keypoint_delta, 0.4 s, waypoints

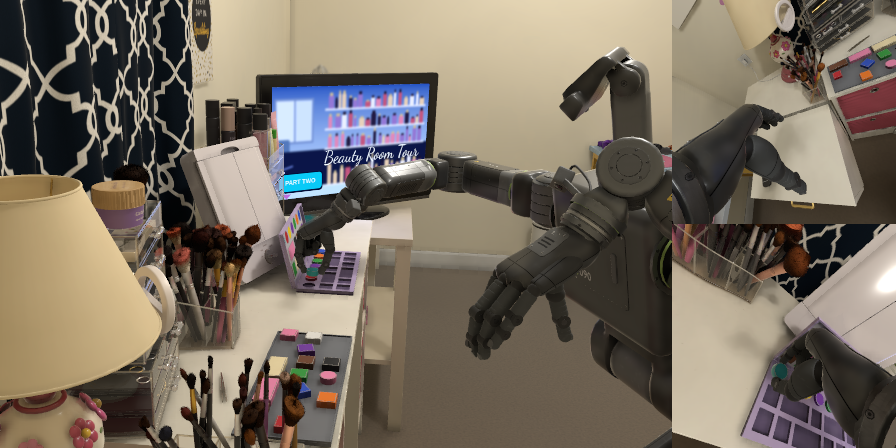R -39 509 1416, -4 100 0, -99 -4 10, 13, tips 16 27 124, 16 66 126, 7 44 65, -10 42 57, -22 41 52. L 226 340 726, 0 100 0, 97 0 24, 96, tips 15 12 123, 21 -106 124, 4 -106 125, -13 -107 122, -28 -104 102. Camera 568, 1 28 96, 100 -3 0

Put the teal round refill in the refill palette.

R491527522487500502513501499t501507499i501494499m500500500r500500500l500500500 L499500500
